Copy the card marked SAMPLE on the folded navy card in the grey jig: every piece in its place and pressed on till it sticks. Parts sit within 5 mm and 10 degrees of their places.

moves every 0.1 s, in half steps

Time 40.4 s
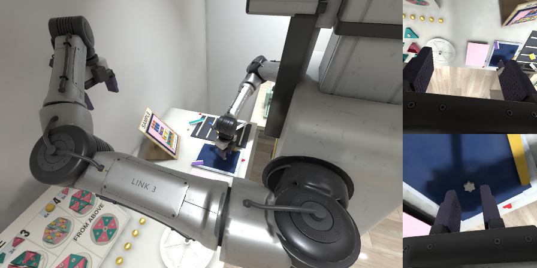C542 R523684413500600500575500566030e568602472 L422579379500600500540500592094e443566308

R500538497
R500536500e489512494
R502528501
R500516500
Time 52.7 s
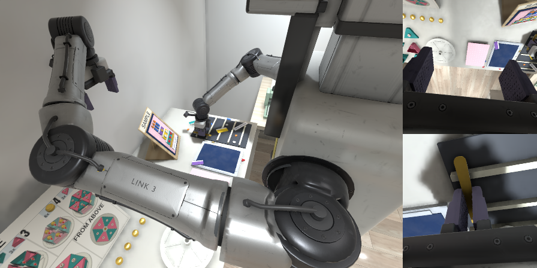C542 R496689458500600500534500594011e560594473 L422579379500600500540500592094e443566308

R502502501
hold
hold
R500500500500500500514
R500500500500500500505
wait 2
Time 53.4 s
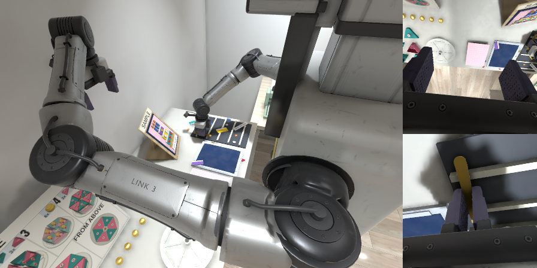C542 R496689458500600500534500594014e560594473 L422579379500600500540500592094e443566308

hold
hold
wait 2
R500490500
R500480497
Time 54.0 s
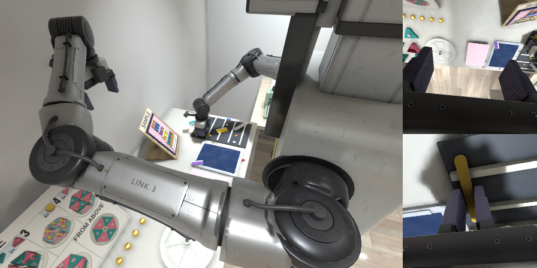C542 R496688458500600500534500594016e560594473 L422579379500600500540500592094e443566308

R499470489500508500500
R496468473500516500540
R491474444500534500540
R490486417500550500540e477504494
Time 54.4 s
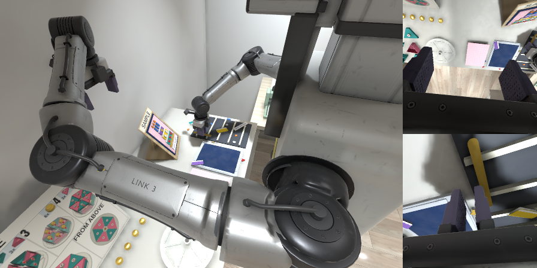C542 R495682451500600500550500587016e561592474 L422579379500600500540500592094e443566307

R488494393500564500540e463514488
R486494383500572500540e457524483
R484494377500578500540e449532477
R485494378500578500536e446536472
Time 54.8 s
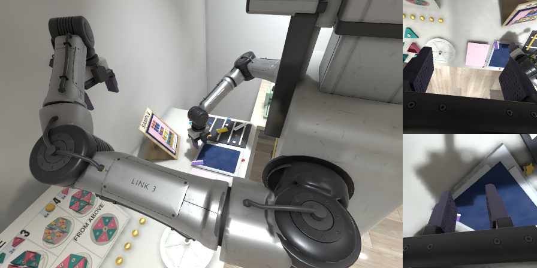C542 R492681427500600500586500551047e552597471 L422579379500600500540500592094e443566308

R486494386500572500500e447536470
R489496399500562500500e453536470
R492496427500546500500e464530474
R495498455500530500500e478518482
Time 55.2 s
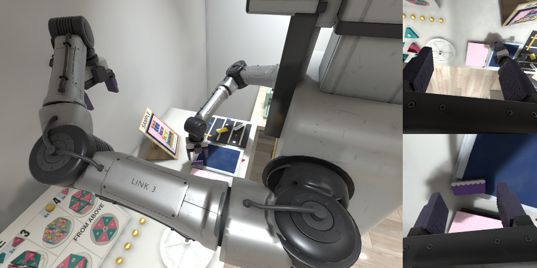C542 R490680408500600501599500515070e542604464 L422579379500600500540500592094e443566308

R498500480
R499500492499504502500
hold
hold
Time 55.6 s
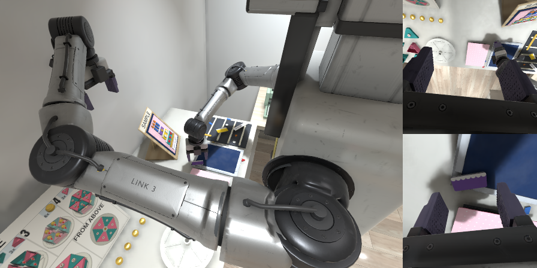C542 R490680407500600500599500511070e541605463 L422579379500600500540500592094e443566307

hold
hold
R499506502
R499512502500502497500
R499522502
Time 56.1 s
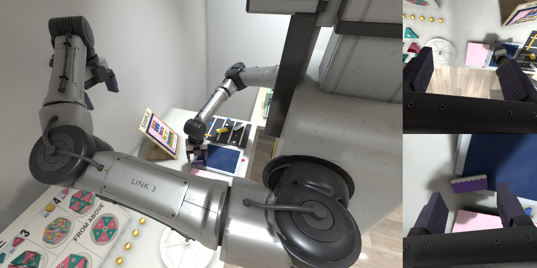C542 R490682407501600500599499510070e541605463 L422579379500600500540500592094e443566307

R500532500
R502538501
R501536498
R500528500
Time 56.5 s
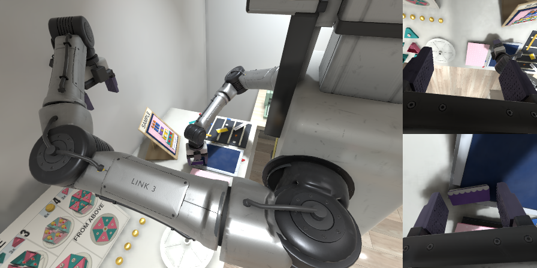C542 R490689407501600500599499510070e541609461 L422579379500600500540500592094e443566307

R500518500
hold
R500502500
hold
R500500500500500500460
R500500500500500500460
R500500500500500500460
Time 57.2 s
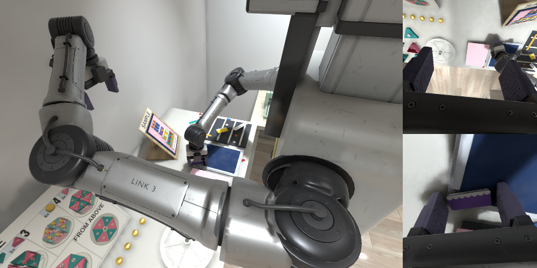C542 R490691407501600500599499510070e541610461 L422579379500600500540500592094e443566307

hold
hold
R500500500500500500460
R500500500500500500460
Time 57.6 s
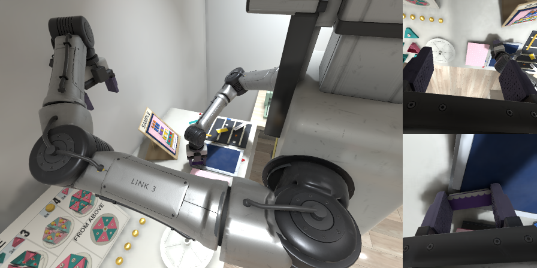C542 R490691407501600500599499510055e541610461 L422579379500600500540500592094e443566307

R500500500500500500490
R500500500500500500490
R500500500500500500490
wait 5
R500488500
R502474501
R501462508500496500500e503472515
R502460522500488500500
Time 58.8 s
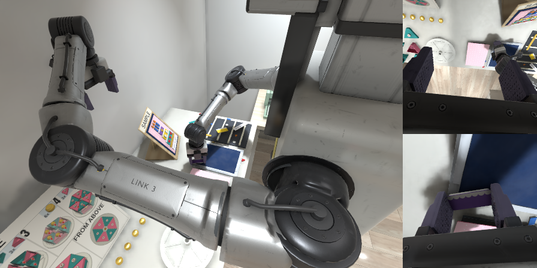C542 R490686407501600500599499511055e541608462 L422579379500600500540500592094e443566307

R507470552500474500500
R515486584500460500500
R521498612500446500500
R519500626500438500500e561454536
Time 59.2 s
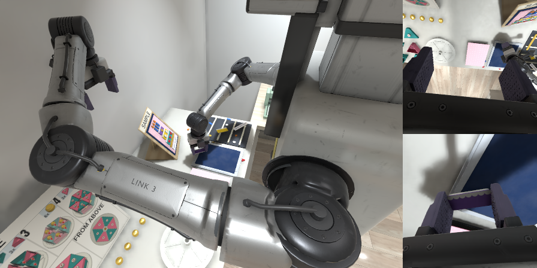C542 R492682423500600500593500537055e550600469 L422579379500600500540500592094e443566307

R521500630500436500500e560456530
R522500633500434500500e557462525
R523500631500434500500e553468520
R523502628500436500500
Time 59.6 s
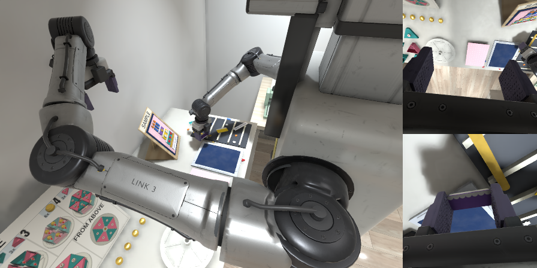C542 R497682450500600500567500574055e561592474 L422579379500600500540500592094e443566307

R520506616500442500500
R516514598500450500500
R510520564502466501500
R505518535502480501500
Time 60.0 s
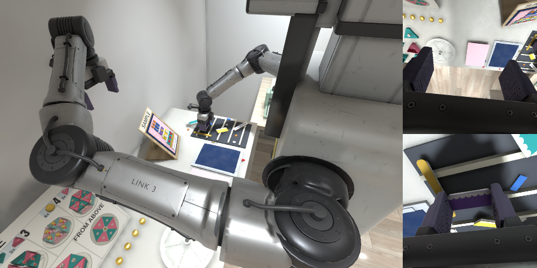C542 R500685470500600500538500593055e567591475 L422579379500600500540500592094e443566308

R503512513
R500504503
hold
hold
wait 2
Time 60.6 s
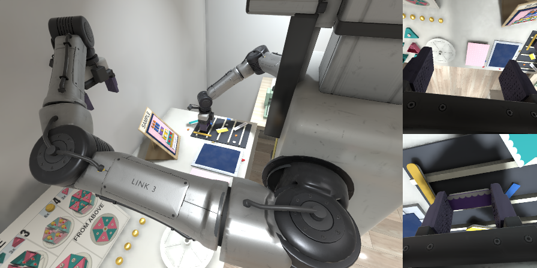C542 R501686471500600500535500594055e567592475 L422579379500600500540500592094e443566308

R498500499
hold
hold
hold
R500504500
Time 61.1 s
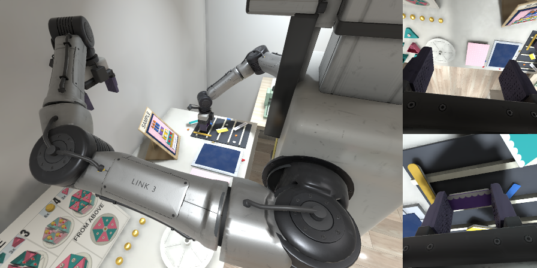C542 R500686471500600500535500594055e566592475 L422579379500600500540500592094e443566308

R500510500
R500520500
R500524500
R500522500
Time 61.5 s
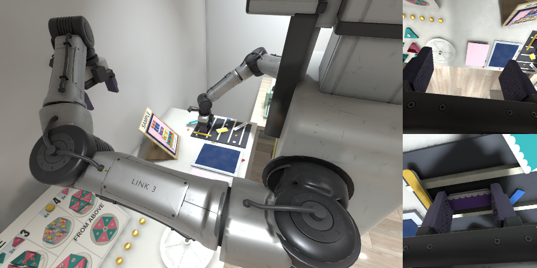C542 R500690471500600500535500594055e565594474 L422579379500600500540500592094e443566308

R500514503
hold
R500502500
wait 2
R500500497498498499514
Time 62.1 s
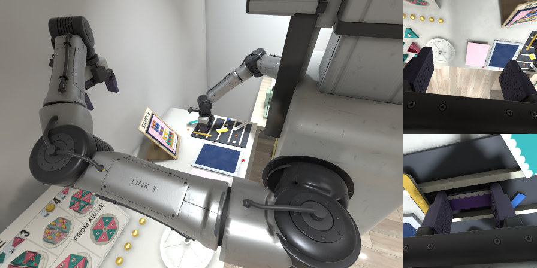C542 R500692472500600500535500594055e565595474 L422579379500600500540500592094e443566308

R501500498498500499505
hold
R500502500500500500500
hold
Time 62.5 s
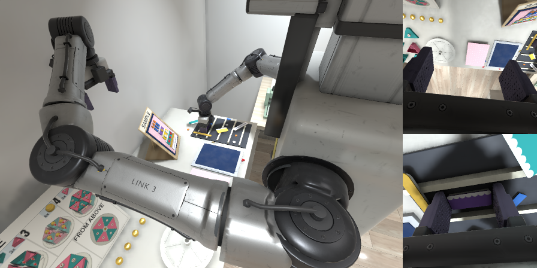C542 R500692471500600500534500594060e564595474 L422579379500600500540500592094e443566308

hold
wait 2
R500488500 L508508496500504500460
R500476500e505482504 L518520494500510500460e496506479
R501462496500496500500 L534540486500522500460e487506462
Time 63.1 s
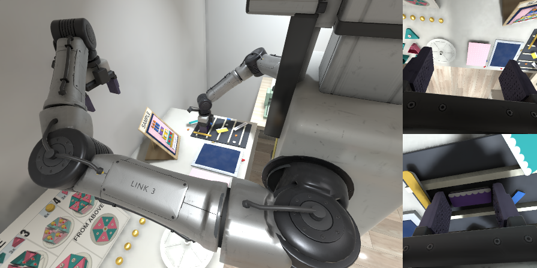C542 R500689471500600500534500594060e565593474 L424581378500600500543500590094e443567306

R501456486500492500484 L548556479500530500500e485508449
R504464460500476500500 L558570472500536500460e484504443
R508480432500460500500 L564576472501540498500e487498443
R509490402500444500500 L567578471500542497500e490510451
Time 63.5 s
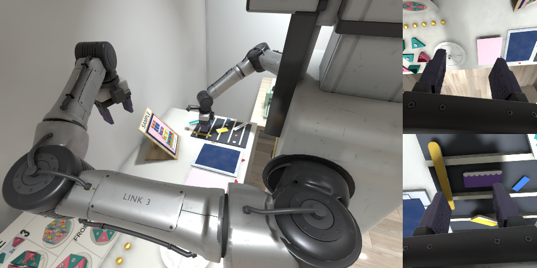C542 R501682464500600500519500598060e567589475 L435594374499600500563500577057e440568295

R512494384500432500500 L568580470500542497500
R512492376498426499500 L568580473500542500500
R513492372498424499500 L567580471500542500500
R513494372500424500500e449510487 L567578471498542499500
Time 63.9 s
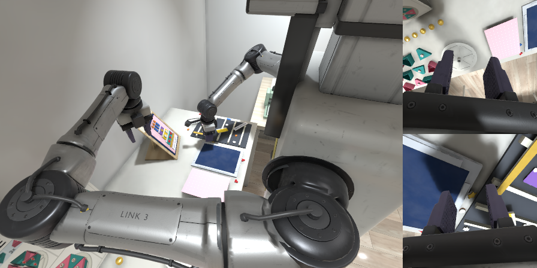C542 R503681439500600500469500595044e563591475 L449610368499600500583500555044e439576288

R513494372500424500500e439510484 L567578471498542499500
R512494374500426500500e428512478 L567578471500542500500
R512492376498426499500e423518471 L567578471501542498500
R513492382498430499500e419518466 L567578471501542498500
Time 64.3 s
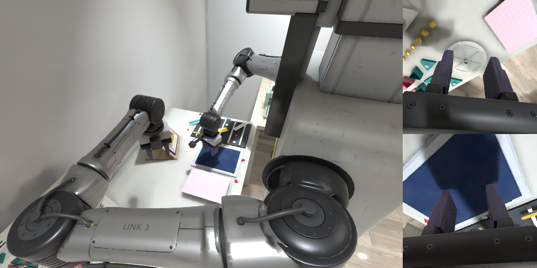C542 R506679413500600501424499565044e549593470 L462626362500600500596500528044e439585284

R511494396498438499500e422516463 L565580473498542499500
R507496424500454500500 L565578473500542500500
R504498450500472500500 L567578471500542500500
R503498477500488500500 L567578471500540500500
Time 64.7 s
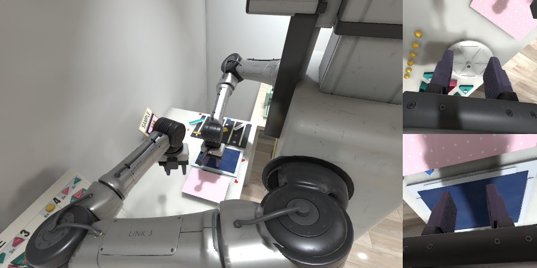C542 R508678396500600501407499536044e536596464 L476643356500600500600500498044e441595282

L565578473500540500500e517556501
L560578476500538500500
L553580479500532500500
L538580484500522500500
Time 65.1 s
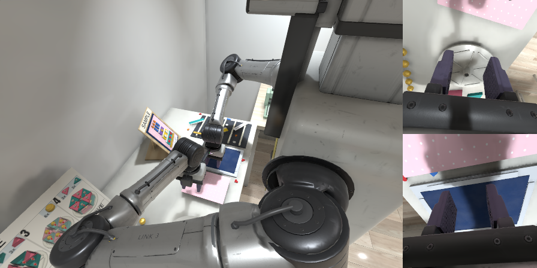C542 R508678395500600501406500534044e535596464 L488659351499600500596501472044e444606283

L522578489500514500500
L508570496
L501562498
L500546500
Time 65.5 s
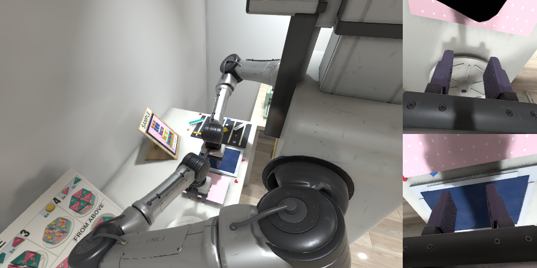C542 R508678395500600500406500535044e535596464 L491674350500600500594500466044e448614282

L498532499
L500516500
hold
hold
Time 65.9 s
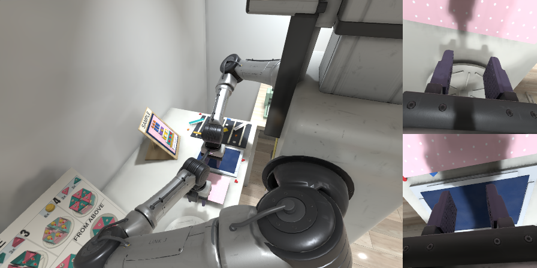C542 R508678396500600500406500535044e535596464 L491678350500600500594501466044e449616282

hold
R498500499
R498502496 L500500503
R498506493500498500500 L502506504
R498512493 L503512505
R499520494 L503520503500500497500
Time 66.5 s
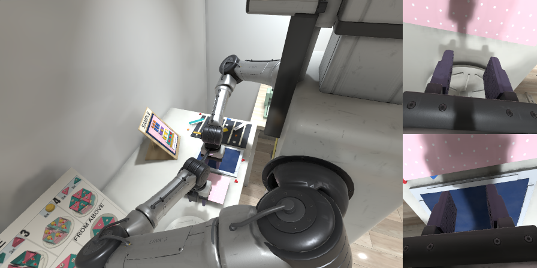C542 R508679395500600500406500534044e534597463 L492679350500600500594500466044e449617283

R499526494 L503524503
R498528496 L502528501500500500500
R500528497 L502528504
R500524500 L500524503
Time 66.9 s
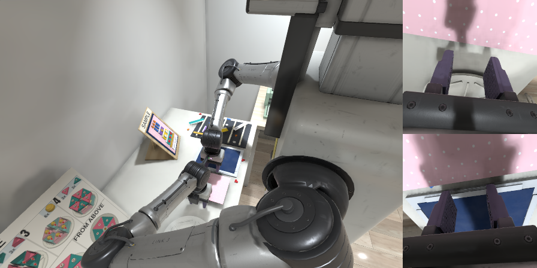C542 R507685394500600500406500534044e534601461 L492685351500600500594500466044e451620283

R501518498 L502518501
R498508496 L500510503
R498504496
R498500496 L501500506
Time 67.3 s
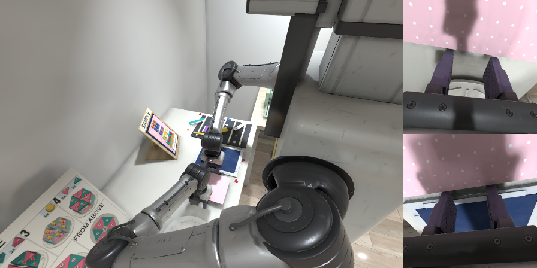C542 R507687393500600500406500534044e533603460 L492687351500600500594500466044e452621283

R498500496 L501500506
R498498496 L502498507
R497498495 L502496504
R498496493 L502496504
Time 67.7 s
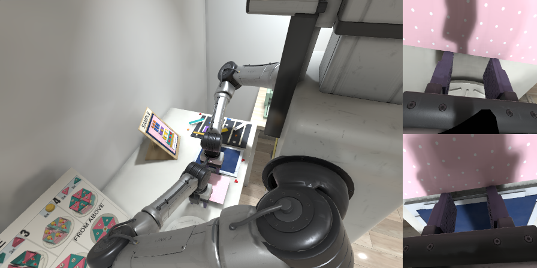C542 R507687393500600501406500534044e532603460 L492687352500600500594500466044e452621284

R498496493 L502496507
hold
hold
hold
R498496493 L502496507
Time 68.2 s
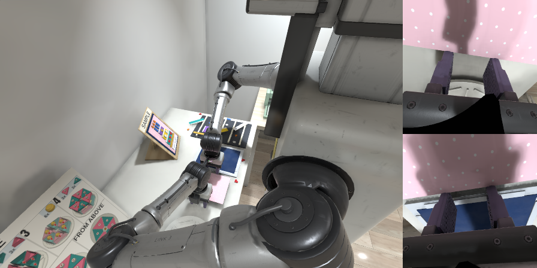C542 R507687392500600501406500534044e532603460 L492687352500600499594500466044e452621285

R498494493 L502494507
R498490493 L502490507
R498490493 L502488507
R500490500 L504488511
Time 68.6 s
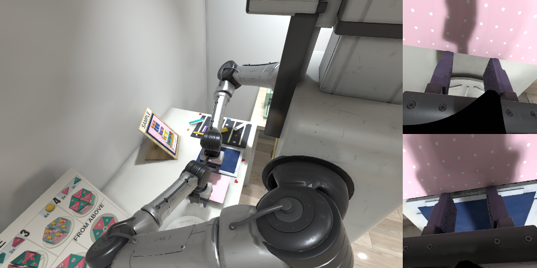C542 R507686393500600502406500534044e532602460 L492685352500600499594500466044e451620285

R502492507 L508492519
R508494519 L513496531
R512498530 L516498541
R515498543497500500500e536478526 L520498555e511502553
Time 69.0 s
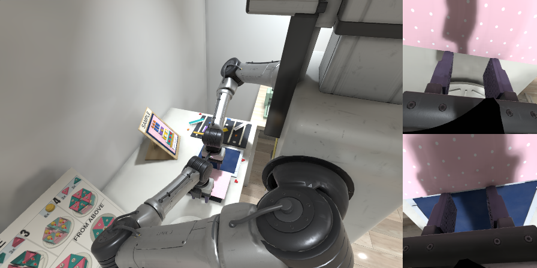C542 R509685398500600501406500534044e536600463 L494685358500600499594500466044e452621289

R519498553 L523498564
R521498560 L524496573
R524500560 L528498574
R524498560 L526498573
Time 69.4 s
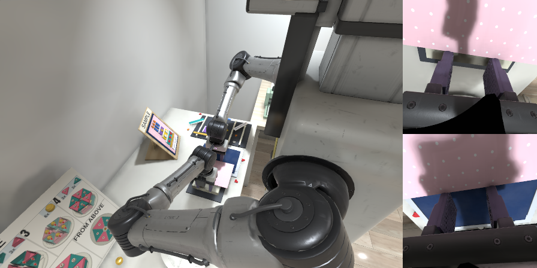C542 R514685411500600501406500534044e547595469 L499685371500600499594500466044e456622302

R521498560 L526498573
R522498562e574490523 L527496575
R524500560 L526498573
R525500558 L528498571
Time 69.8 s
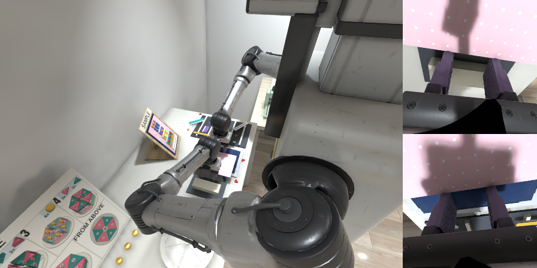C542 R519685424500600501406500534044e561592474 L504685384500600499594500466044e462623314

R520498555 L525498568
R516498547 L521496560
R514498537 L518496551
R508498522497500500500 L512498536
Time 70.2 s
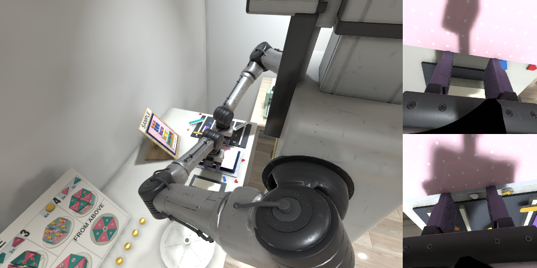C542 R522685435500600501406500534044e570589476 L508685394500600499594500466044e469623324

R504498511 L508498525
R502500501
hold
L503498505503500500500
hold
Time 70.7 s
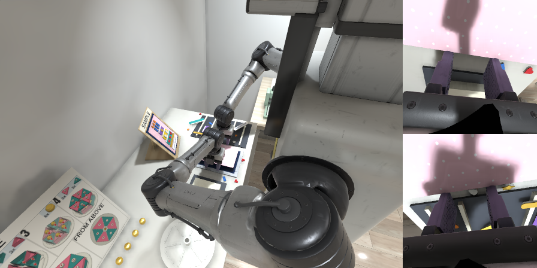C542 R523685436500600501406500534044e573588476 L508685396500600499594500465044e470623326

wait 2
R498502493 L502500507
R498506493 L502506507
R499512494 L504510508
R498516493 L505516507e505502504
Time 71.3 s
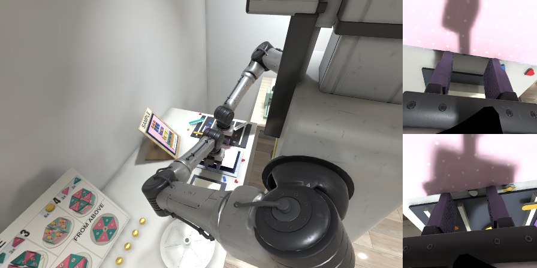C542 R523686436500600501406500535044e572589476 L508686396500600499594500465044e471624326

R498520493 L503518505
R496518492 L502518504
R498516493 L503516505
R499512494 L505512507
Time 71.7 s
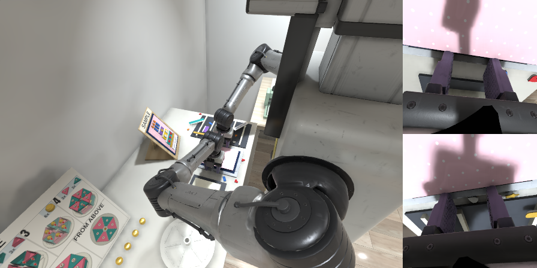C542 R523690436500600501406500534044e571591476 L508690396500600499594500466044e472625326

R498508493 L503506505
hold
hold
R498502493
R498502496 L502498501
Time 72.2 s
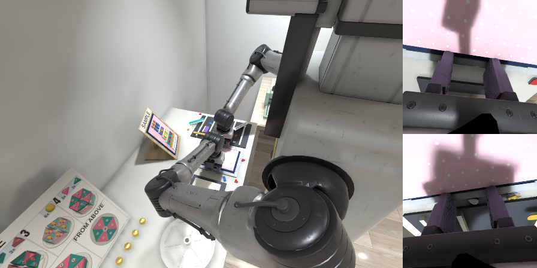C542 R523691436500600501406500534044e570591476 L508691396500600499594500466044e472625326

R500502500 L498498499
R500502503 L498500496
R502502504e510504500 L497500495
R503500505e514508498 L499500494
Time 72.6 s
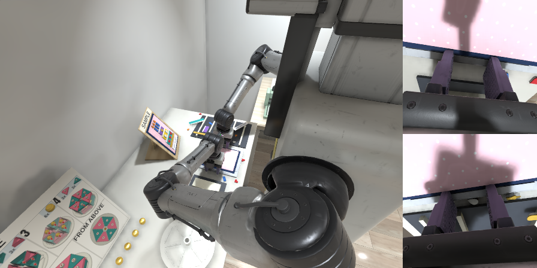C542 R523691437500600500406500534044e571591476 L508691395500600500594500466044e471626325

R503496505 L500494497
R500490503 L500490500
R500488500 L499486502
R500488500 L498488499
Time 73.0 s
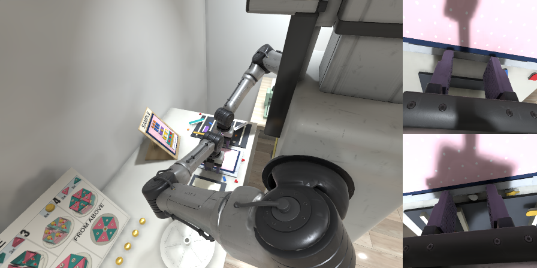C542 R523689437500600500406500534044e573591476 L508689395500600500594500466044e471625325

R500492500 L501492498
hold
hold
hold
R498500496 L502500504
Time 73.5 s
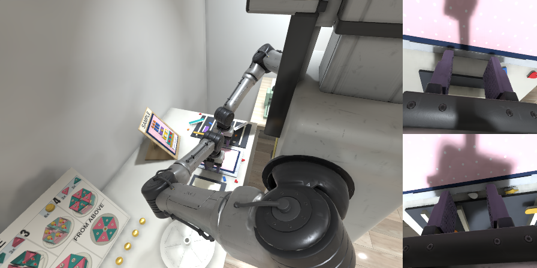C542 R523688437500600500406500534044e574591476 L508688395500600500594500466044e470624325

R496502492 L502502510
R496502486 L504502514
R494502485 L504504514
R497504487 L504506511
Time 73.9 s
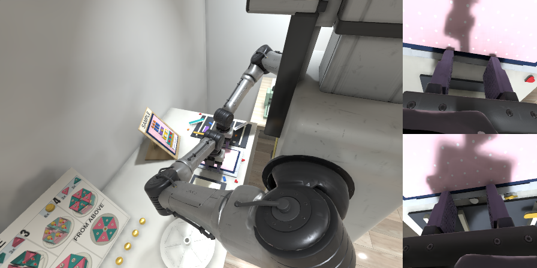C542 R522689434500600500406500534044e572592476 L509689398500600500594500466044e472624327

R499508494 L503508505
R501512498 L502510501
R500512500 L498512499
R498510499 L498510499
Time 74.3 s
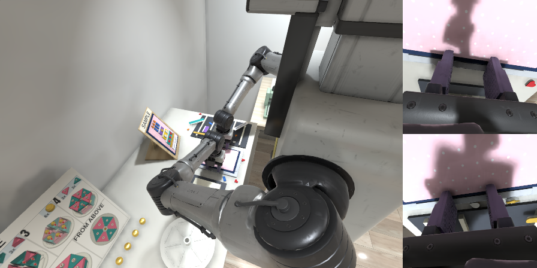C542 R522690434500600500406500534044e571593475 L509691398500600500594500466044e473625327

L500506500
R500508500 L500506500
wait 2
R498498499 L500496500
R500486500 L498480499
R502466504500502500500 L495452493
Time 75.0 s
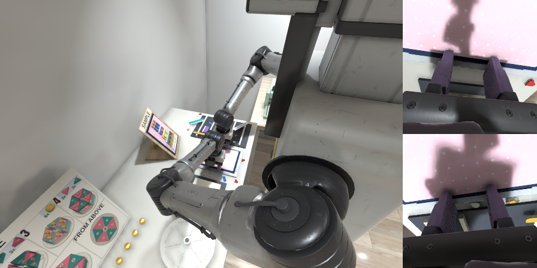C542 R522690434500600500406500534044e571593475 L509689398500600500594500466044e473625327

R507454513500506500490 L490428484
R523462532500514500500 L479412462e446458472
R541476551500522500500 L465406436
R559488573500532500500 L451404411
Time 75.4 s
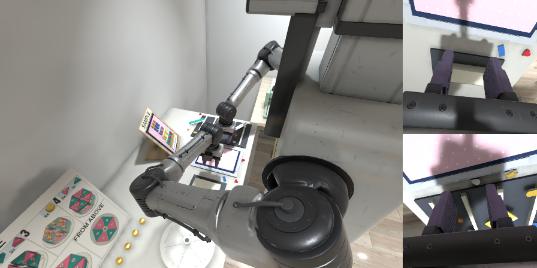C542 R527682440500600500410500543039e582587477 L505672391500600500594500466044e462617321

R571490590501540498500 L442404394
R576490600501544498500 L436408385
R575490599500544500500 L433420382
R571492593500540500500 L433444382
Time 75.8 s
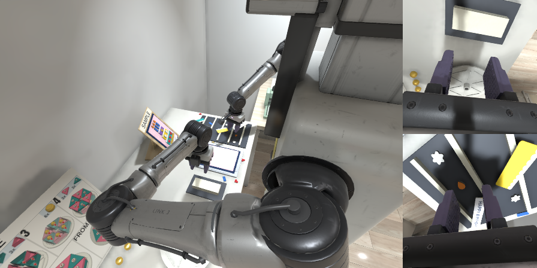C542 R541680459500600500426500567034e602581474 L492654368500600501594500466044e448608300

R564492583500536500500 L436468382
R546494560500526500500 L436486382e476466360
R528496538500518500500 L434496381
R513498516 L433500382
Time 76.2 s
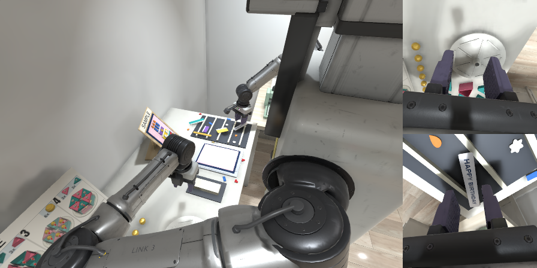C542 R552678472500600499441500581034e612577472 L479649345500600501594500465044e442601271

L436502385
L443500395
L450500409
L465500436
